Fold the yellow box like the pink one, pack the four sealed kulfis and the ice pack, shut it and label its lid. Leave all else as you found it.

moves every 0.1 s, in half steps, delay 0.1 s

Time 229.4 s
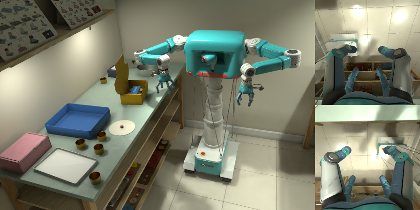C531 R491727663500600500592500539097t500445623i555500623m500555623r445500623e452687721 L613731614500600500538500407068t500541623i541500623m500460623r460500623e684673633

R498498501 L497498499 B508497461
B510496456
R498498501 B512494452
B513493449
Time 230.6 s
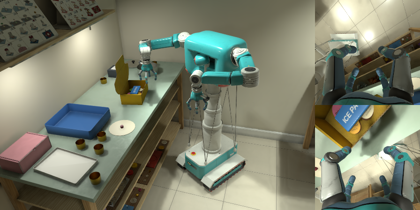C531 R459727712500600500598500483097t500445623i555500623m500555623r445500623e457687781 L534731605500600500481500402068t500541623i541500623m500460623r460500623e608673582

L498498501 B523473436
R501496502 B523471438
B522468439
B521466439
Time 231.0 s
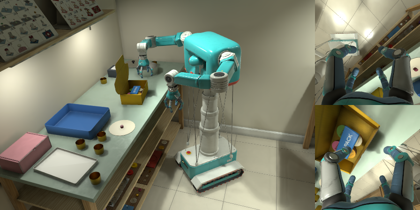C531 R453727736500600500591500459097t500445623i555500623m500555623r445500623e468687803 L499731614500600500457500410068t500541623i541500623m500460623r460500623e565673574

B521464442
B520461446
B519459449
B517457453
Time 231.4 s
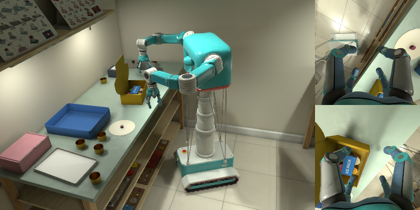C531 R452727759500600500579500439097t500445623i555500623m500555623r445500623e483687821 L469731629500600500438500422068t500541623i541500623m500460623r460500623e523673575

R500498500 B516455458
B514453463
B512451468
B511449474
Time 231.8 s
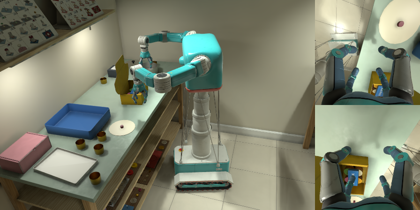C531 R454727777500600500567500425097t500445623i555500623m500555623r445500623e497687832 L447731646500600500424500435068t500541623i541500623m500460623r460500623e490673583

B509447481
L502498499 B506446487
B504444494
B503443502
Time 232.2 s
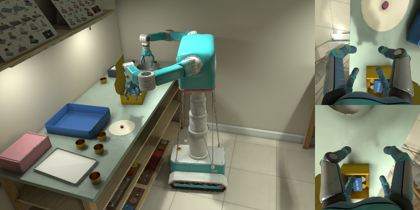C531 R457727788500600500557500418097t500445623i555500623m500555623r445500623e507687838 L435731658500600500417500444068t500541623i541500623m500460623r460500623e468673592

R502496499 B501442509
hold
hold
hold
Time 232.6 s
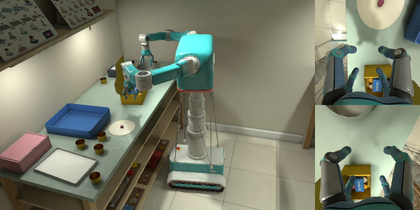C531 R454727787500600500558500419097t500445623i555500623m500555623r445500623e507687839 L434731658500600500418500443068t500541623i541500623m500460623r460500623e464673594

hold
hold
hold
hold
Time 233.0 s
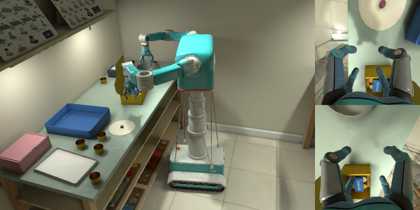C531 R456727789500600500557500418097t500445623i555500623m500555623r445500623e506687838 L433731659500600500417500444068t500541623i541500623m500460623r460500623e466673593

hold
hold
hold
R493486493491500501500t500505500i496500500m500496500r504500500 L495482518500518504500t500497500i497500500m500503500r503500500 B500500499
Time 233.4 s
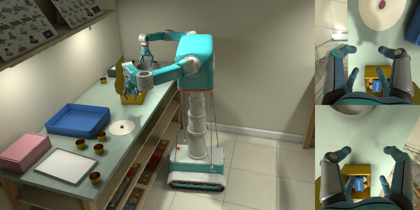C531 R455727788500600500558500419097t500445623i555500623m500555623r445500623e505687838 L433731658500600500418500443068t500541623i541500623m500460623r460500623e465673593

R484474486484500501500t500513500i488500500m500488500r512500500 L488466536500538507500t500489500i489500500m500512500r512500500
R471466485478500502500i487500500m500488500r512500500 L478458547498546508500t500488500i488500500
R475462487473500503500i488500500m500488500r512500500 L478458555498548508500t500489500i489500500m500512500r512500500
R479454482472500504500t500503500i488500500m500488500r512500500 L487452551499548510500t500490500i489500500m500511500r511500500
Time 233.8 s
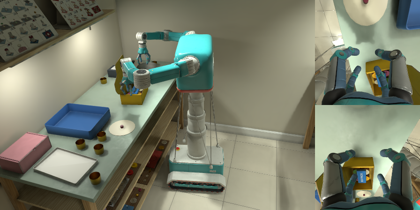C531 R449722785499599487558490419075t500456623i544500623m500545623r455500623e503687838 L429725666496600500406496467048t500530623i531500623m500469623r469500623e462671597

R469456474472498504500t500503500i488500500m500488500r512500500 L488456544499548510500t500496499i494500499m500507498r506500498
R459462474471496502500t500510500i488500500m500488500r512500500 L481460541501546509500t500485494i479500491m500522490r521500490
R459468481471496502500t500512500i488500500m500488500r512500500 L481462541501546509500t500498500i498500500m500501500r501500500
R462470489472498504500t500512500i490500500m500489500r511500500 L483462540499546510500t500490496i486500494m500514494r514500494
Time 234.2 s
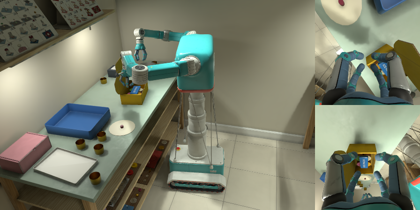C531 R443714780497594466559474424054t500464623i530500623m500531623r469500623e503687836 L426716676489599503401489502019t500518620i516500619m500485619r485500618e458668606

R461476494472498504500t500512500i495500500m500495500r505500500 L480462536499546510500t500505503i506500504m500492504r493500504
R454486503472498504500t500506500i496500500m500496500r504500500 L474468533501546509500t500495498i492500497m500508497r508500497
R448498512473498503500t500505500 L467474530501546509500t500506503i508500504m500491504r491500504
R449508523475498502500t500504498i493500498m500493498r507500498 L464482525499546510500m500493503r493500503
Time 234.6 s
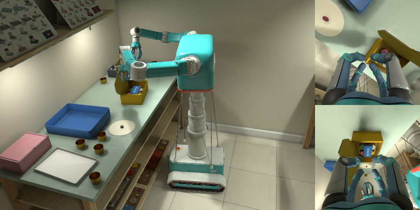C531 R434710779495585447561461431034t500476623i523500623m500523623r477500623e500689833 L421709684484598507408483535016t500516620i514500619m500487619r487500619e456666612

R451516531475500502500t500501500i499500500m500499500r501500500 L462486522499546510500
R455518534478500502500t500501500 L454492517499546510500
R459518529482500502500t500500501 L449498513499546510500
R469512522488500503500 L450502508501544509500
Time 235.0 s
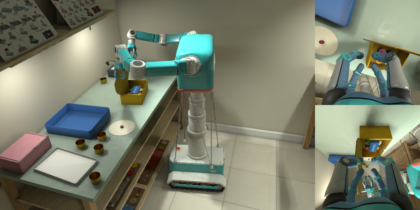C531 R423714785495574433562450440029t500478623i521500623m500521623r479500623e496693829 L411707689481597512427477564029t500522623i521500623m500479623r479500623e454666617

R481508515492500503500 L458502508501538509500
R491502508 L476498503500522504500
L494498502499508503500
R502498499500500500500
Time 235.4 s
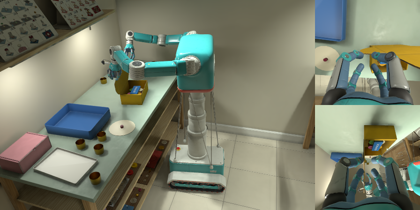C531 R419716788495571429563448443030t500479623i521500623m500521623r478500623e493693825 L403708690480596517444474578030t500522623i521500623m500479623r479500623e453668620

hold
R502500499 L502500499500500500500
R498510489500498500500 L497514499500502500500
R496524479 L494530502500504500500
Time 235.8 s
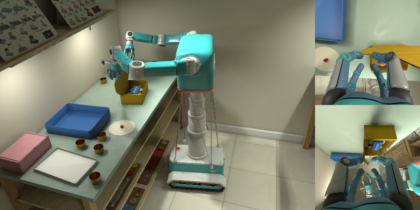C531 R419716788495571429563447443030t500479623i521500623m500521623r478500623e493693825 L403709690479596517444474579030t500522623i521500623m500479623r479500623e453668620

R494530473 L495540503
R494530473 L498542504
R497524473500498500500 L500536504
R499516479 L502530503
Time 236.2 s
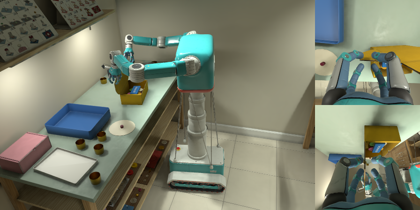C531 R417723782496571429563447443030t500479623i521500623m500521623r478500623e492696822 L402718691480596517445474580030t500522623i521500623m500479623r479500623e452672621

R500508488500500500500 L502516503
hold
hold
hold
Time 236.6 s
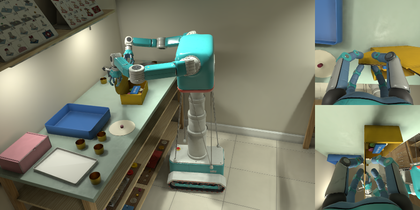C531 R417725780496571429564447444030t500479623i521500623m500521623r478500623e491698821 L402721692480596517445474580030t500522623i521500623m500479623r479500623e452675621

hold
hold
R504496500
hold
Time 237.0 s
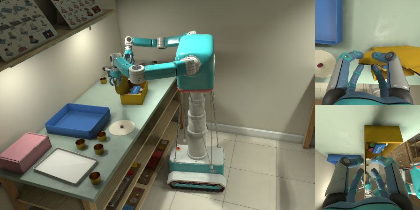C531 R417725780496571429564447444030t500479623i521500623m500521623r478500623e491698821 L402721692480596517445474580030t500522623i521500623m500479623r479500623e452675621

hold
R503498501
hold
hold
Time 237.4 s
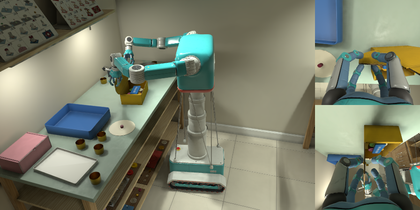C531 R417725780496571429564447444030t500479623i521500623m500521623r478500623e491698821 L402721692480596517445474580030t500522623i521500623m500479623r479500623e452675621

Rt500506500i495500500m500495500r505500500 L503496501502502499500t500495500i496500500m500504500r504500500
hold
Rt500506500i495500500m500495500r506500500 L502498499500500500500t500495500i496500500m500504500r504500500
Rt500506500i495500500m500495500r506500500 Lt500495500i496500500m500505500r504500500
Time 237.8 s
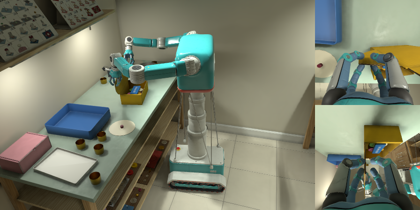C531 R417725780496571429564447444021t500484623i518500623m500518623r481500624e491698821 L402721692480596518446474580022t500518623i518500623m500482623r482500623e452675621

Rt500506500i495500500m500495500r506500500 Lt500496500i496500500r504500500
Rt500506500i495500500m500494500r507500500 Lt500495500i496500500m500505500r504500500
Rt500501499i494500499m500494499r507500499 Lt500495500i495500500m500505500r504500500
Ri494500499m500494499r507500499 Lt500495500i495500500m500505500r504500500
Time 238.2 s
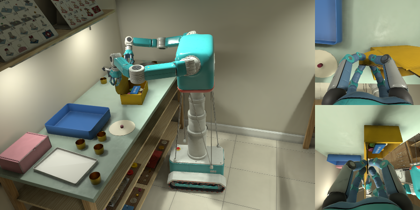C531 R417725780496571429564447444009t500490624i512500623m500512624r488500624e491698821 L402721692480596518446474580012t500512623i514500623m500486623r486500623e452675621

Ri495500500m500494500 Lt500495500i495500500m500506500r505500500
R503496501t500503499i497500498m500497498r505500497 L501496502t500498500i495500500m500501499r505500500
Rt500508496i490500493m500490493r512500492 Lt500501500i495500500m500500499r503500500
Rt500513493i483500488m500483488r519500487 Lt500498499i498500499m500504498r502500499
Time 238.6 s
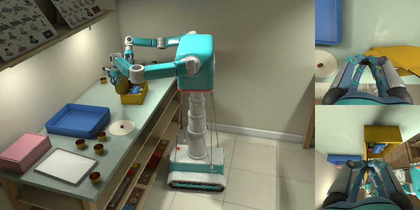C531 R417725780496571429564447444005t500490622i509500623m500509623r490500624e491698821 L402721692480596518446474580007t500509624i510500624m500488624r489500624e452675621

Rt500512493i482500488m500482488r520500487 Lt500492496i492500495m500511495r509500495
Ri483500489 Lt500487493i485500490m500518491r516500490
Rt500510494 Lt500485491i481500487m500521488r520500487
hold
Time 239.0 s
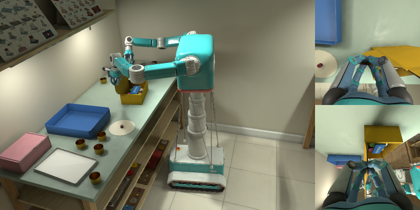C531 R417725780496571429564447444002t500493621i508500622m500508622r491500623e491698821 L402721692480596518446474580004t500508623i508500623m500490623r490500623e452675621

hold
Li482500488
hold
hold
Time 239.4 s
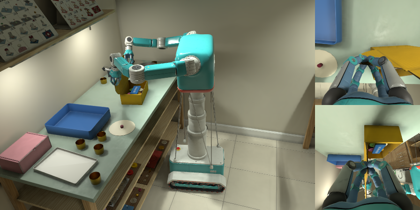C531 R417725780496571429564447444002t500493621i508500622m500508622r491500623e491698821 L402721692481596518446474580004t500508623i508500623m500491623r490500623e452675621

hold
hold
R502494499 L501494497
hold
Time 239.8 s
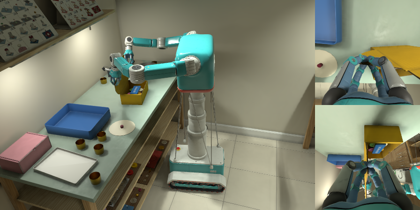C531 R417725780496571429564447444002t500493621i508500622m500508622r491500623e491698821 L402721692481596518446474580003t500508623i508500623m500491623r490500623e452675621

hold
hold
R511494498499512498500 L506496498500490500500
R517496496499524498500e536514538 L513496499501478497500
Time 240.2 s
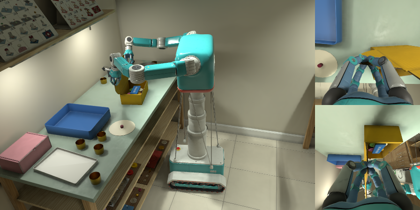C531 R417725780495571429563447443002t500493621i508500622m500508622r492500623e491698821 L402721692481597518445474579003t500508623i508500623m500491623r490500623e452675621

R524496497498530497500t500511494i484501490m500483489r519501488e545516545 L519496500501470497500
R526496493497532495500i484501490r519501488e544518539 L519496500501466494500
R524496489497532495500i484501490r519501488 L519496500500464493500
R523496488497532495500t500511493i484501490r519501488 L520496501502462492500i482501488m499518489
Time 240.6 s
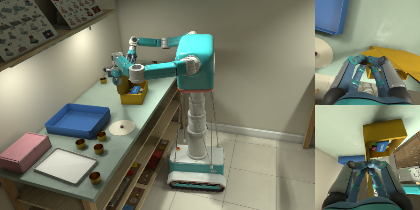C531 R421725779481570431547445431002t500493622i508500622m500508622r492500623e500701829 L405721691481597514428477565002t500507623i508500623m500492623r490500623e452674621

R525496487497534495500i484501490r518501488 L520496506503462493500
R525496484497534495500i484502490r518502488 L521496508503462493500
R523496483497534495500i484502490r518502488 L520496509503464493500
R519496481495534496500i484502490r518502488 L520496509505464492500
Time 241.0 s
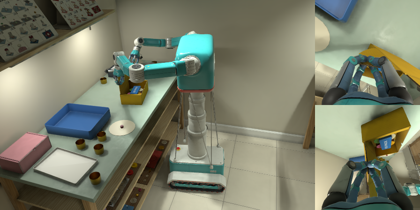C531 R425725777467570436527442423002t500493622i508500622m500508622r492500623e508704835 L409721692484598510411481542002t500507623i508500623m500492623r491500623e452674622

R518496479495534496500i484502490r518502488 L519496511505462492500
R519496478495532496500i484502490r518502488 L519496511505462492500i482501488m499517489r519501487
R518496479495532496500i484502490m500483489r519502488 L519496514505464492500
R514496477495534496500i484502490r519502488 L517496515506464494500i482501488m499517490r519501488
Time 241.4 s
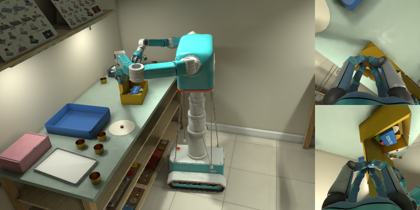C531 R428725773454569444506440420002t500493621i508500622m500508622r492500623e514704839 L412721694487599509402486516002t500507623i508500622m500492623r491500623e452674624

R513498475496534498500i484502490r519502488 L517496515506464494500i482501488m499517490r519501488
R513500475496534498500i484502490r519502488 L517496515507464496500i482501488m499517490r518501488
R514500474496534500500i484502490r519502488 L517498515508464497500i482502488m499517489r518502488
R513502473495532503500i484503490r519502488 L518500517507464500500i482502488m499517489r518502488
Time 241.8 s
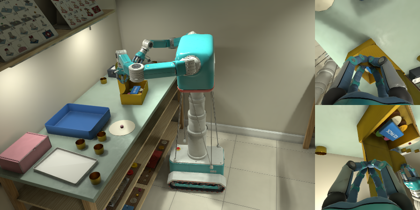C531 R431725769442568456485438423003t500493621i508500622m500509622r492500623e515706839 L415721697488599510401490488002t500507623i508500622m500492623r492500622e451674625

R512504474495532503500i484503491r519503488 L518500517508464502500i482502488m499517489r518502488
R510504475495534503500i484503491r519503488 L518502517509464504500i482502489m499517490r518502488
R507504474496534505500i484503490r519503487 L517502515511464502500i482502489m499517490r518502488
R504504473494534506500i484503490r519503488 L515502516511464502500i482502489m499517490r518502488e501500497
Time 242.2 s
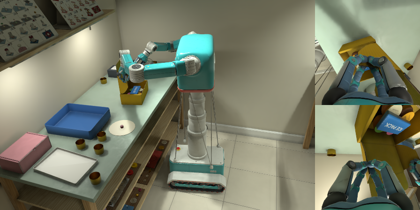C531 R433725764430565469469435431003t500493621i508500622m500509623r492500623e513711835 L419722700484598512408490462002t500507623i507500622m500492623r491500622e452675625

R502504473494536506500i484503490r518503488 L514502517509464504500i482502488m499517489r518502488
R501506476495534508500i484503490m501482488r518503488 L514502517508466505500i482502488m499517489r518502488
R508512483499522517500i484503490m501481488r518503488 L519508511508478512500i482502488m499517489r518502488
R519520493503510527500i484504490m501481488r518503489 L526516500505492518500i482502488m499518489r518502488
